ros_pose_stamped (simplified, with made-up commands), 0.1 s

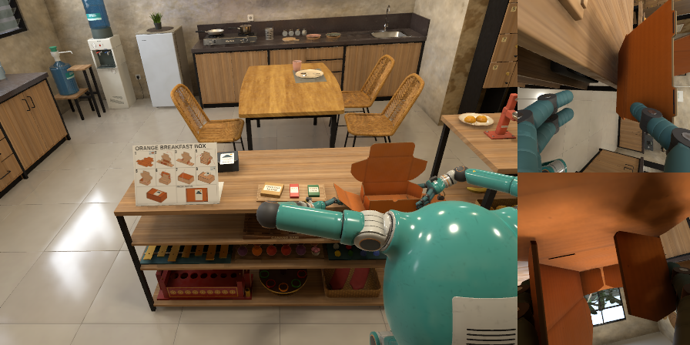R 539 -85 841, -11 89 -44, -99 -5 15, 126, tips 0 -83 141, 12 76 145, -12 82 142. L 478 265 825, 41 -84 -36, 2 -39 92, 67, tips 0 40 146, 12 -44 147, -12 -44 147. Base. Camera -726 520 1813, 84 6 -54, 3 -100 -6
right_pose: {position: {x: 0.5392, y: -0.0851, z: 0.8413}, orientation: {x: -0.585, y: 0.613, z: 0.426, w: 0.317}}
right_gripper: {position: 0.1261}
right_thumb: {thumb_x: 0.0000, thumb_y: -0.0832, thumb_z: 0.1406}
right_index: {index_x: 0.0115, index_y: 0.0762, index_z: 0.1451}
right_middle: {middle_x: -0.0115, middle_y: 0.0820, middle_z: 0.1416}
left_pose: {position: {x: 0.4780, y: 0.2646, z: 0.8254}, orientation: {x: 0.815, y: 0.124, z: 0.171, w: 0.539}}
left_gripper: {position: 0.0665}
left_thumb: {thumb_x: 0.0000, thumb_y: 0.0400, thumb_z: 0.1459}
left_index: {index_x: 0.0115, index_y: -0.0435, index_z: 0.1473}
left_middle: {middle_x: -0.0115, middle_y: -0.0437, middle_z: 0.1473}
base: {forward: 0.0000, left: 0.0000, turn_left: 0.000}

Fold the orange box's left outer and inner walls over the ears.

right_pose: {position: {x: 0.5386, y: -0.0851, z: 0.8393}, orientation: {x: -0.586, y: 0.613, z: 0.426, w: 0.316}}
right_thumb: {thumb_x: 0.0000, thumb_y: -0.0725, thumb_z: 0.1458}
right_index: {index_x: 0.0115, index_y: 0.0620, index_z: 0.1501}
right_middle: {middle_x: -0.0115, middle_y: 0.0761, middle_z: 0.1446}
left_pose: {position: {x: 0.4863, y: 0.2506, z: 0.8467}, orientation: {x: 0.840, y: 0.095, z: 0.133, w: 0.518}}
left_gripper: {position: 0.0562}
left_thumb: {thumb_x: 0.0000, thumb_y: 0.0406, thumb_z: 0.1444}
left_index: {index_x: 0.0115, index_y: -0.0416, index_z: 0.1463}
left_middle: {middle_x: -0.0115, middle_y: -0.0412, middle_z: 0.1463}
base: {forward: -0.0001, left: -0.0001, turn_left: 0.000}
